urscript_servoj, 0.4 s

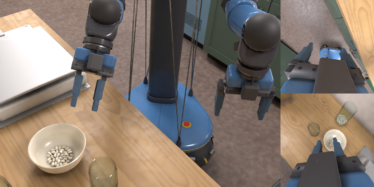R joints -10 33 88 -14 -77 -9, 750 -150 1025, 71 -11 -69, 16 -93 32, 39. L joints 0 48 64 0 -113 0, 683 215 985, 0 0 -100, 0 -100 0, 94. Torso joints 670. Camera 1276 45 1557, -73 -9 -67, -13 99 1
servoj([-0.1758, 0.5727, 1.5368, -0.2456, -1.3399, -0.1631]) # right
rq_move(149) # right
servoj([-0.0003, 0.8437, 1.1220, 0.0000, -1.9657, 0.0004]) # left
rq_move(0) # left
set_torso([0.670])

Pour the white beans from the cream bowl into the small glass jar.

servoj([-0.1757, 0.5772, 1.5460, -0.2447, -1.3529, -0.1663]) # right
servoj([-0.0004, 0.8476, 1.1320, 0.0000, -1.9800, 0.0005]) # left
set_torso([0.627])
